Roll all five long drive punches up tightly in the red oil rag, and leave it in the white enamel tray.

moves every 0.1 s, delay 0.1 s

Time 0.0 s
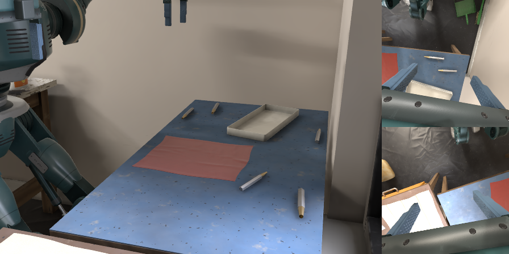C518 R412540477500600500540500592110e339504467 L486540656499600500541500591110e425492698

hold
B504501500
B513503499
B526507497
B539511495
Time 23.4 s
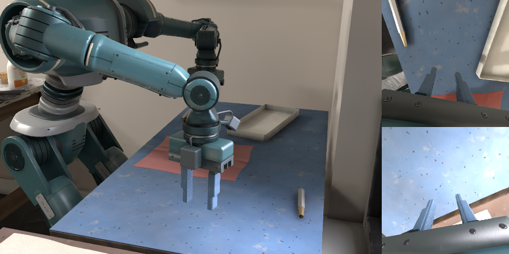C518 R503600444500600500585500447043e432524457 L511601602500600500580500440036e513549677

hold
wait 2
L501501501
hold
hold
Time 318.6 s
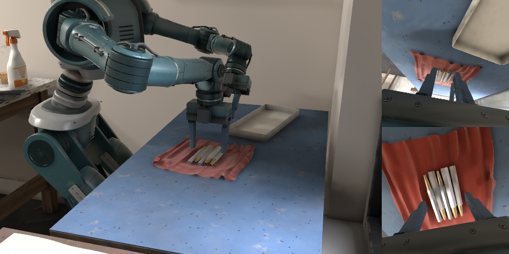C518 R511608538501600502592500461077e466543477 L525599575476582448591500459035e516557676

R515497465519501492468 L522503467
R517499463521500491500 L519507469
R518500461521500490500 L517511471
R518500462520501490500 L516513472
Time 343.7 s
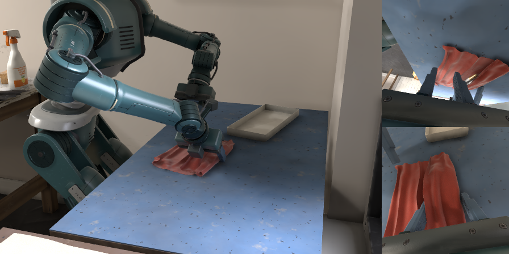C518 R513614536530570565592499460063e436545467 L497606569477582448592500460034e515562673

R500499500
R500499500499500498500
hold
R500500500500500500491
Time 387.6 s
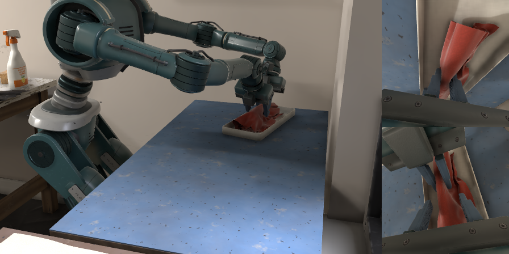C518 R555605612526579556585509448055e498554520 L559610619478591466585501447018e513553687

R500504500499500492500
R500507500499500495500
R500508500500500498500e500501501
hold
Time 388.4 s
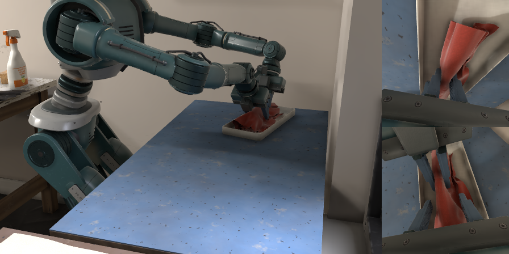C518 R555608612534576555585499448055e497554518 L559610619478591466585501447018e513553686

R500500500500500500460
R500500500500500500460
R500500500500500500490
R500500500500500500490
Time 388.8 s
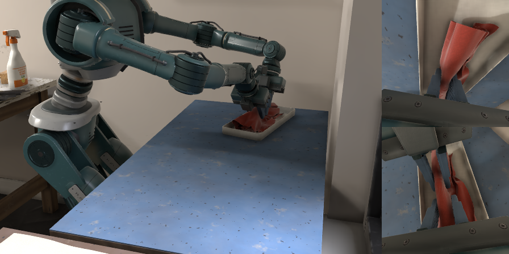C518 R555608612534576555585499448021e497554518 L559610619478591466585501447018e513553686

R500500499500500500490
R500500500500500500490
R501500499500500500491
R501500499500500500491 L499499500500500500500
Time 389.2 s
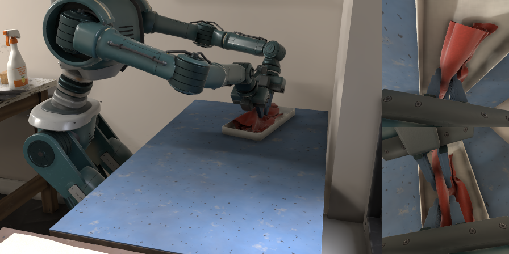C518 R555608612534576555586499448018e497555518 L559609619479591466585500448018e513553686

R501500499500501500491
hold
hold
hold
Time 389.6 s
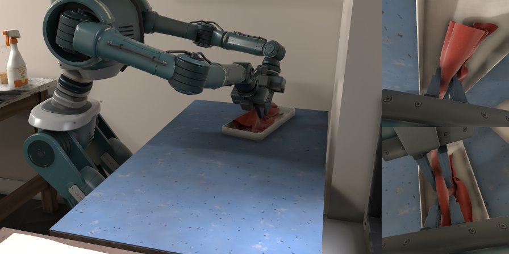C518 R555608612534576555585499448017e497555518 L559609619479591466585500448018e513553687

R501496499 L499496501
R501492499 L499491501
R501486500 L500485500
R501482500 L500482500
R500478500 L498478501
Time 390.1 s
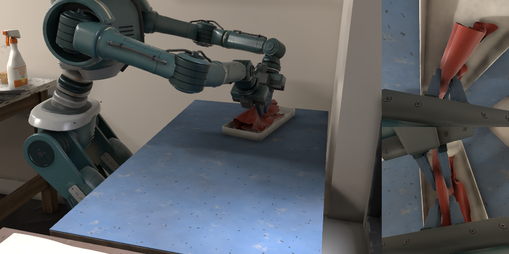C518 R555605612534576555585499448017e498553518 L559607619479592466585500448018e513552687

R498476502 L496476502
R494476504 L492476504
R490480506 L488479507
R489483508 L486483508e494492515
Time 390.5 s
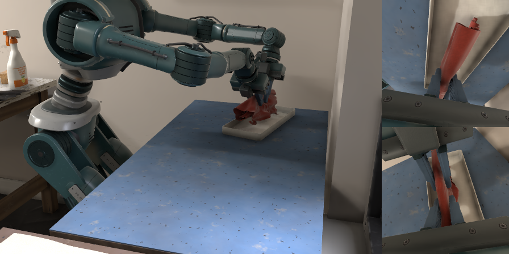C518 R554596613534576555585499448017e498549517 L558598620479592466585500448018e513548689

R490487507 L487487507e494492514
R494493504 L492493504
hold
hold
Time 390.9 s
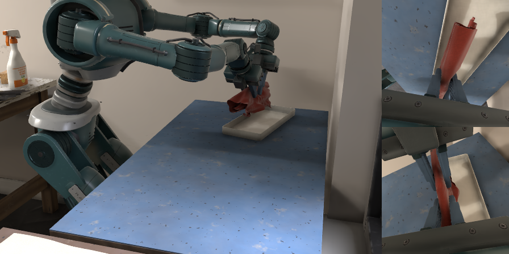C518 R549591616534576555585499448017e499546517 L553593622479592466586500448018e511546695

R501499500 L499499500
hold
hold
hold
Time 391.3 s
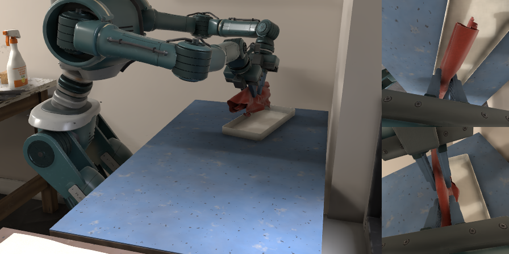C518 R549591616534576555585499448017e499546517 L553593622479592466585500448018e511546695

hold
hold
hold
hold
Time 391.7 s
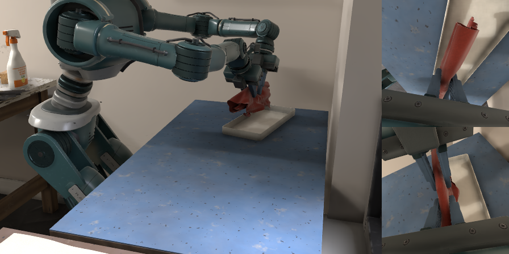C518 R549591616534576555585499448017e499546517 L553593622479592466585500448018e511546695

hold
R495495504 L493495504
R488491509 L485491508
R480489514 L477489513
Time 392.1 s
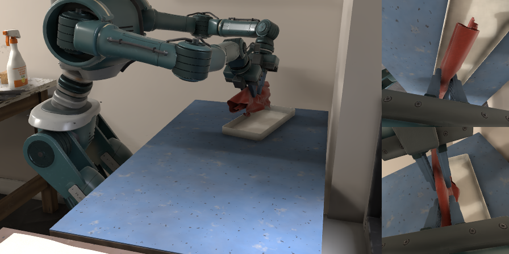C518 R548591616534577555585500448017e499546517 L552592623479592466585500448018e510545696

R474491517 L471492517
R470496520e503498508 L467497519
R470502520e504499512 L467501519
R475508516 L473508515
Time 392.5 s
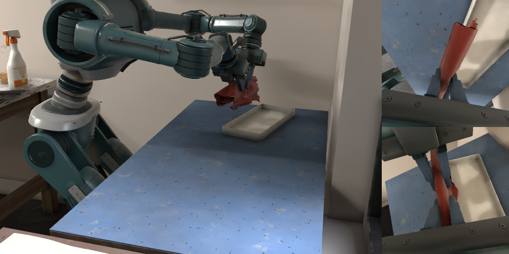C518 R538588623534577555585499448017e500545519 L542589630480592466586500448018e503544706

R484515511 L481515510
R496522504 L493522503
R505526498 L502526497
R512525493 L510525492
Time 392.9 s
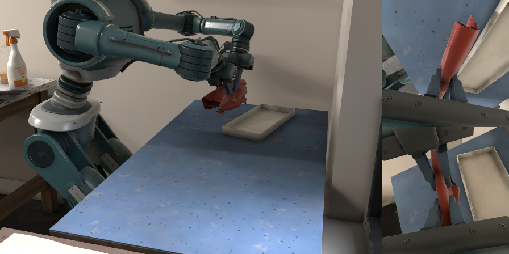C518 R530594627534577555585499448017e500548523 L534595634479592466586500448018e497546712

R515520490 L513521490e511508486
R516514490 L513514490e511503487
R514507492 L512507492
R512500493 L510500493
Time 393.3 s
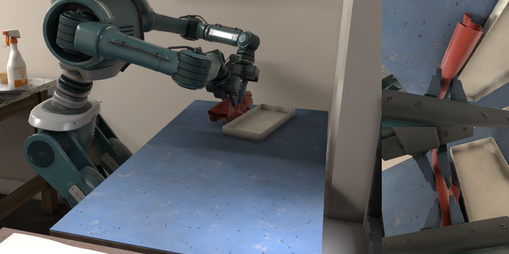C518 R535602624534577555585499448017e499552521 L539604631479592466585500448018e501549707

R510494495 L508494494
R508490496 L506490495
R508489496 L506489495
R510491494 L508492494
